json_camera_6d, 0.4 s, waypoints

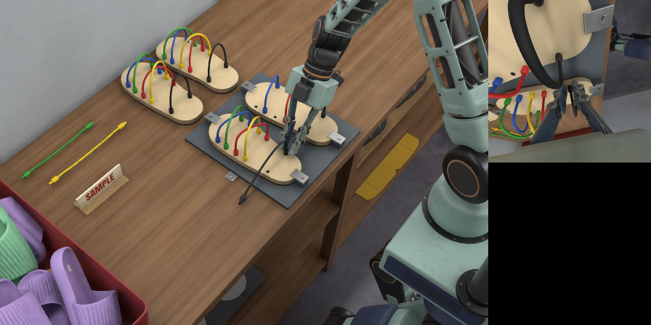R 108 -44 1450, -28 83 49, 78 49 -39, 16. Base. Camera 1191, 0 -60 -80
{"arm": {"position": [0.108, -0.044, 1.450], "rotation": [0.564, -0.271, 0.780, 0.777, 0.493, -0.391], "gripper": 0.016}, "base": [0.000, 0.000, 0.000]}

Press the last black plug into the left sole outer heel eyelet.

{"arm": {"position": [0.104, -0.081, 1.393], "rotation": [0.848, -0.044, 0.528, 0.455, 0.570, -0.684], "gripper": 0.025}, "base": [0.000, 0.000, 0.000]}
